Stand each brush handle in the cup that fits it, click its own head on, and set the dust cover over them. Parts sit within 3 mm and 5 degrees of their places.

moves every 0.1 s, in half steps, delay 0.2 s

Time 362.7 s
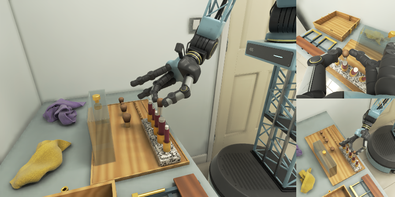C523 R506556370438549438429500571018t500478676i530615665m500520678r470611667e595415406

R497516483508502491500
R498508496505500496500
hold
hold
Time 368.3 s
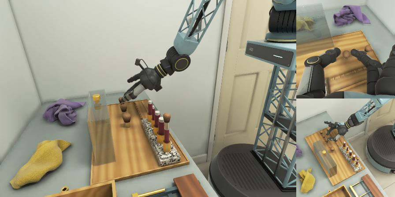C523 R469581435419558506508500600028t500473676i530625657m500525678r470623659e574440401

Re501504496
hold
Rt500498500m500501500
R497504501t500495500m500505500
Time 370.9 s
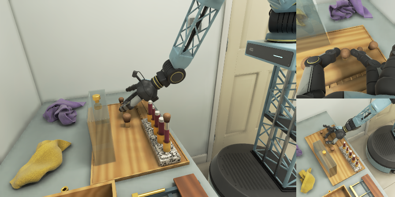C523 R465591435419558507509500600027t500473676i530624657m500523678r470621660e568450399

Ri500492506
hold
Ri500496503r500499501
R502498501i500497502
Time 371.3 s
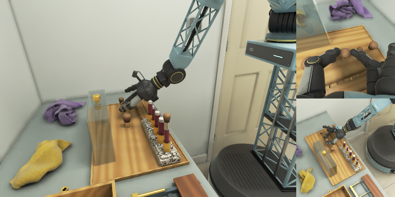C523 R465591435419558507509500600027t500473676i530615665m500523678r470618663e568450399

R502480501
R501458498499498502500
R511438484499488502500e523440523
R525430464500476500500e529424532
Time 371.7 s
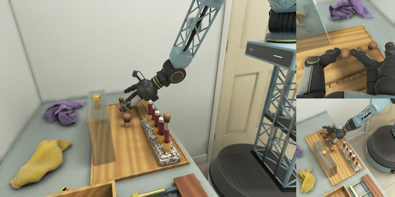C523 R465588435418557507509500600027t500473676i530611667m500523678r470617664e569446400

R541432434500466500500e536420532
R555440409498462499500e543426525
R563446398498462499500e550434515
R565446396500464500500
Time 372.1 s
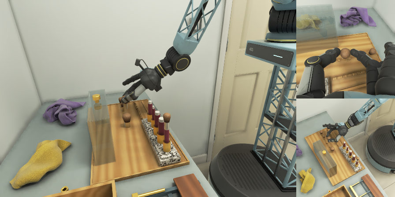C523 R472575425418557492490500600027t500473676i530611667m500523678r470617664e577431406

R565448396500466500500
R563448395498466499500e553444515
R561450401498466499500
R558454409500466500500
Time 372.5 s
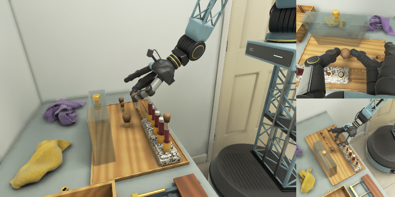C523 R487562400424557470463500593027t500473676i530611667m500523678r470617664e589418408

R550474435500470500500
R542496464498476499500
R529508486498486499500
hold
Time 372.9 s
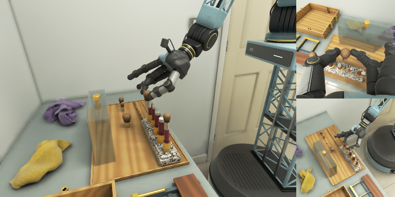C523 R497556386431557456446499584027t500473676i530611667m500523678r470617664e594412412

hold
hold
R505506506498498499500t500505499m500492498
R512510511497498501500t500510497i500499501m500485495
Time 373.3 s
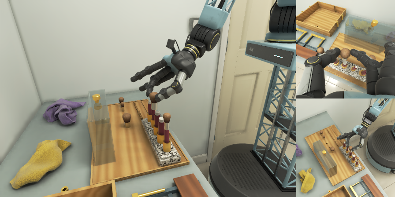C523 R500557385433557453443500582027t500473676i530611667m500523678r470617664e594412412

R512512511t500515495i500495503m500477491r500497502e496510488
R510512507t500516494i500493504m500475490r500495504e499510487
R506510502t500516494i500493504m500475490r500494504e497508491
R499508504i500492504r500497502e495506497
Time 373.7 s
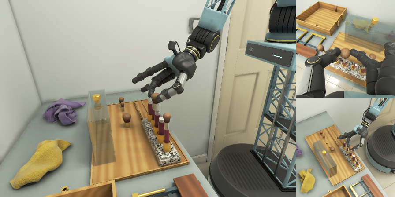C523 R502559387433557452442501582025t500474676i530609669m500522678r470614666e593413411

R499508502i500492504r500498502e493506495
R500510500i500493504r500495503e493508495
R500512500i500495503r500497502e493510493
R500514500e493512493
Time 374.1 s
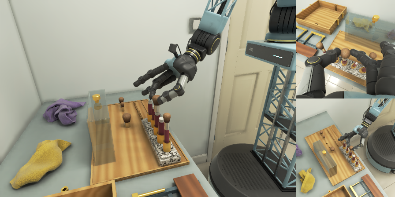C523 R502561387433557452442501582024t500475675i530599674m500522678r470610669e591415410

R500514500e491512492
R500516500e491512492
R500516500e491512492
R500512500e493510493
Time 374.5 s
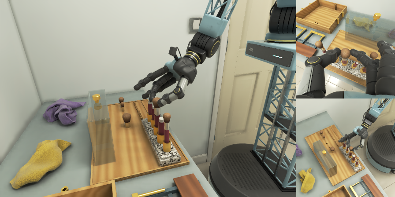C523 R502563387433556452442501582024t500475675i530596676m500522678r470604673e590417409

R502512501e493508495
Re495506497
hold
hold
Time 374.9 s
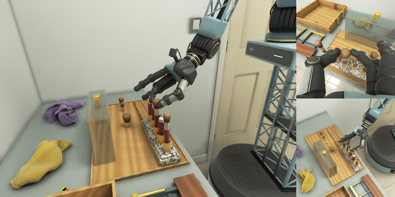C523 R502564387433556452442500582024t500475675i530595676m500522678r470604673e589418408

R500508500t500512496i500499500m500481493
R500504500t500504499i500499500m500493498r500501499
R500504500t500499500i500501500m500500501r500501500
Ri500501500m500501500r500501500
Rt500499500
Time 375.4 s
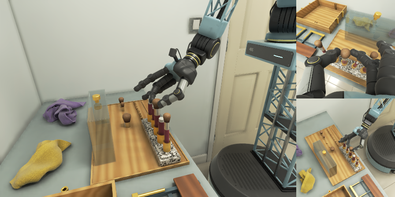C523 R502564387433556452442500582026t500474675i530595676m500523678r470602674e590417409

Rt500499500m500500499
Rt500497500i500502499m500502500r500501499
Rt500495500m500504500
hold
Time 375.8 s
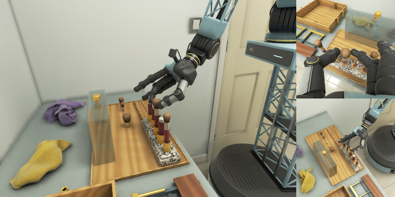C523 R502564387433557452442501582030t500472675i530596676m500525678r470603673e589418408

Rt500498500i500511494m500503500r500508495
R502496501i500516490r500515490
R507480505i500520487r500513491
R508462510499500502500i500515489r500514489
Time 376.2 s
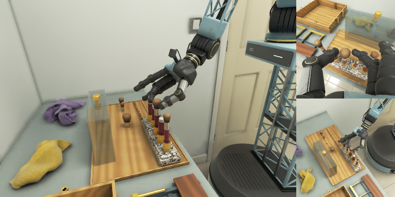C523 R502564387433557452442501582037t500468676i530608669m500529678r470610669e589417409

R487462530497488505500i500512491r500510491e497482529
R459478552495476507500i500507494r500510492e455506544
R433510568494470505500i500505496e414538554
R419534578494472505500e391564556
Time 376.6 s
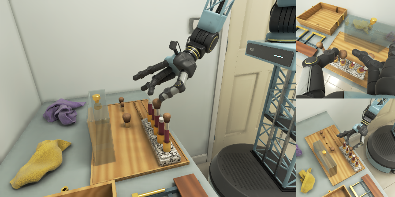C523 R500557392435554446436500577037t500468676i530622659m500529678r470621660e588415415

R415552580494472505500e384584556
R413558580494474505500e386594559
R423566573494474505500e395602556
R437570559494476505500e407604550
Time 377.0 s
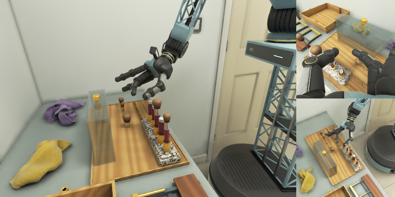C523 R482566408446549432422500562037t500468676i530625657m500529678r470624657e565430426

R461570536495484504500e430590534
R480562518496492502500e456566518
R497540505
hold
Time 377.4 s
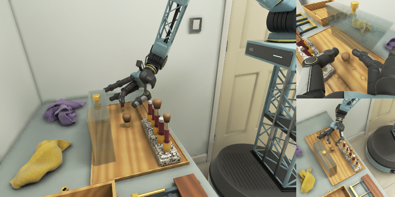C523 R473580416454545424414500552037t500468676i530625657m500529678r470624657e550449434

hold
hold
R497506498501500498500t500499500m500502500
R495510494t500497500m500504500
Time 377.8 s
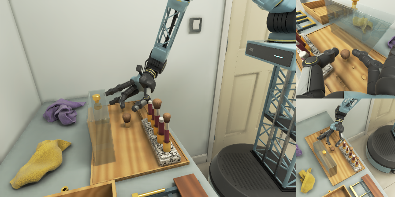C523 R473582416454545424414500552037t500468676i530625657m500529678r470624657e549450434

R494516491
R494520491m500502500
R496522492
R496522492
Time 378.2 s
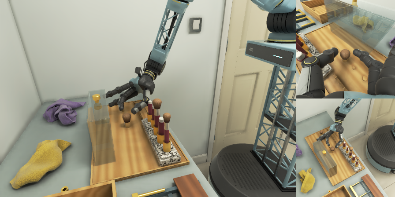C523 R472585415454546424414500551043t500466676i530625657m500532678r470624657e548453434

R497518493
R496514495
R497506498
R500502500
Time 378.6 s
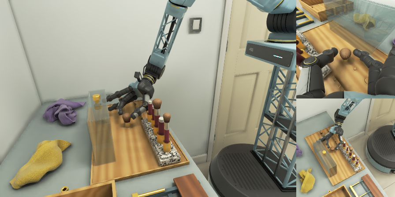C523 R471589413454546424414500551044t500465676i530625657m500532678r470624657e547456433

hold
hold
R498502499t500501500m500498500
Rt500504500m500494500
R499502497
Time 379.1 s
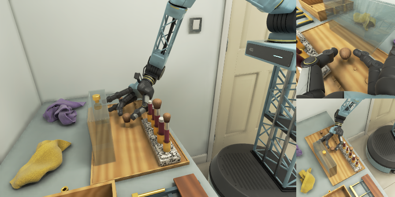C523 R471590413454546424414500552044t500465676i530625657m500532678r470624657e547457433

Rt500504500m500494500
Rt500504500m500494500
Rt500504500m500494500
Rt500501500m500498499
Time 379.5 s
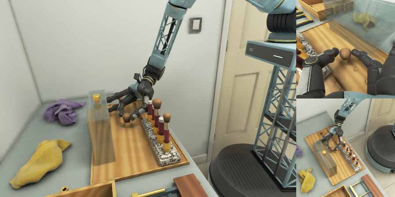C523 R471590412454546424414500552034t500469676i530625657m500526678r470624657e547457433

Rt500502499i500498502m500495498r500498502
Ri500495504r500496504
Rt500504499i500494505m500494498r500494505
Ri500495504
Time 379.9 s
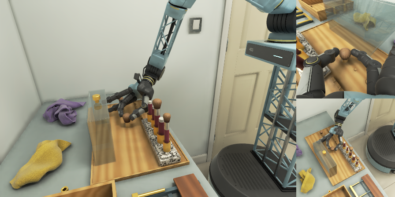C523 R471590413454546424414500552031t500470676i530624658m500525678r470624658e547457433

Ri500494505m500495499r500496503
Ri500494504r500495503
R502496501r500495503
R502478501r500495504e508484496
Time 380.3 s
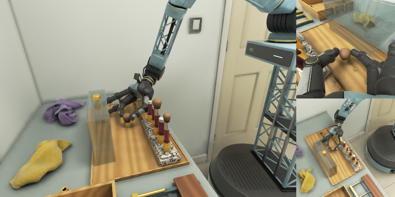C523 R471590413454546424414500552031t500470676i530617664m500525678r470617663e547457433

R499454502i500497502r500496503e517466497
R498426506e526444501
R498408513500498500500e533432508
R497390522500496500500e537422516
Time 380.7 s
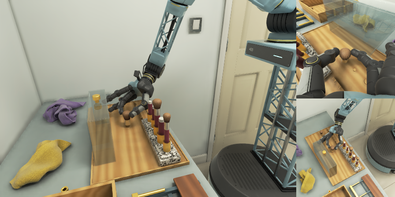C523 R471584413454546424414500552031t500471676i530612667m500525678r470611667e550450433

R500384522500494500500e542420520
R515386496500490500500e552420509
R538398463500484500500e559424495
R555418431500482500500
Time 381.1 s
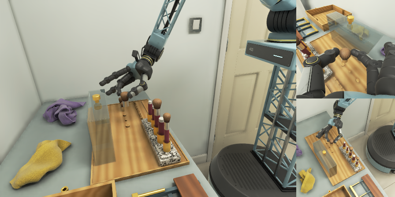C523 R471561417456546423413500549031t500471676i530610668m500525678r470610668e559433436

R564436415500482500500
R567444407500482500500
R569446407500482500500
R569446407498482499500e560456476
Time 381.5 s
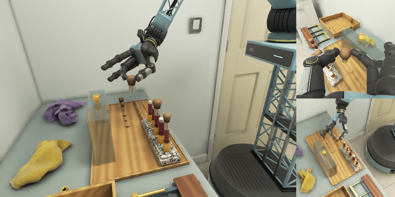C523 R483545402466546418408500539031t500471676i530610668m500525678r470610668e573419432

R567456407498482499500e554464474
R560498410500482500500e527492468
R550544418500484500500
R529578440500488500500
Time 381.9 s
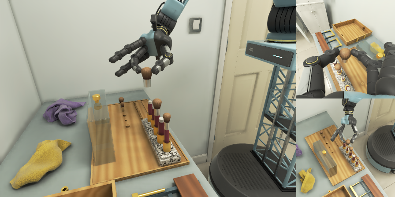C523 R498534382476546414404500527031t500471676i530610668m500525678r470610668e583412426

R513590463
R507580493498496499500e454556475
R506560509e464544485
R504532512
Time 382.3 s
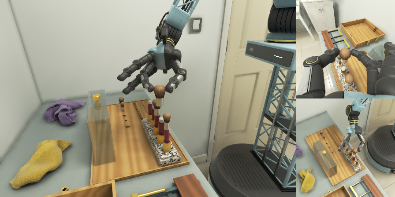C523 R504551371482546413402500520031t500471676i530610668m500525678r470610668e576423419

hold
hold
hold
R502504508t500504499i500501499m500492498r500501499
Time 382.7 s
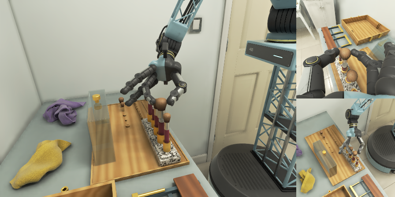C523 R504557373483545413402500519031t500471676i530610668m500525678r470610668e573426419

R503508517502500501500t500509498i500499500m500484495r500499500
R502510518t500515495i500496503m500476491r500496503
R502508511t500517495i500493504m500475490r500492505
R501508506i500492505r500492505
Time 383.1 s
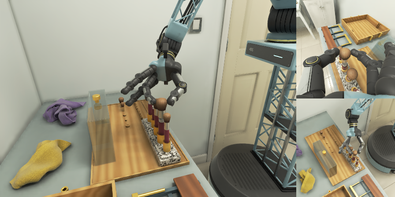C523 R505558375483546413402500519029t500471676i530610668m500524678r470610668e572426419

R501508503i500492505r500493504
R499508502i500492504m500475490r500494503
R500510500r500495502
R500512500
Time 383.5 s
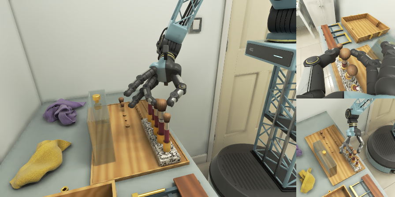C523 R505559376483546413402499519028t500472675i530601673m500523678r470601673e571428419

R502514501i500498501r500496502
R502514501
R500516500
R500516500
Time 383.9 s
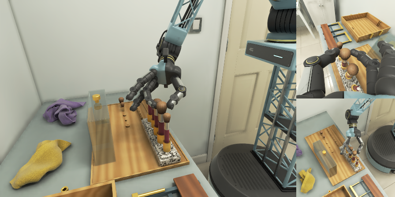C523 R505562376483546413402499519028t500472675i530596676m500523678r470596676e570429419

R500514500
hold
hold
R500508500t500508498m500487496
